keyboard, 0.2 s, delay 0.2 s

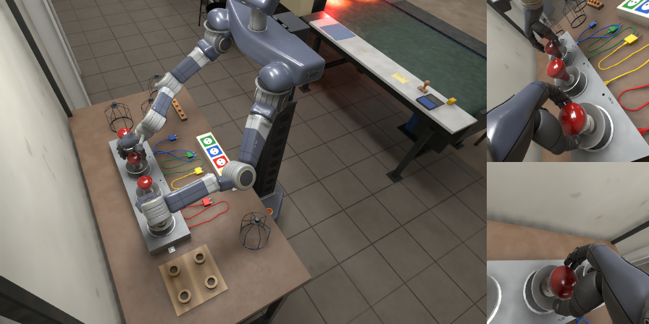R -390 975 786, 0 100 0, -99 0 12, 63, tips 15 8 124, 24 86 126, 6 86 125, -10 41 66, -21 39 60. L -252 978 530, -1 100 0, 53 0 -85, 51, tips 13 -14 124, 23 -80 126, 6 -78 125, -10 -42 57, -22 -42 51. Base. Camera 1117, 5 78 62, 100 -6 0

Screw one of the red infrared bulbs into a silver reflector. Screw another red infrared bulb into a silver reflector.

R> z4 L> z7 thumb 0 4 0 index 0 -3 0 middle 0 -3 0
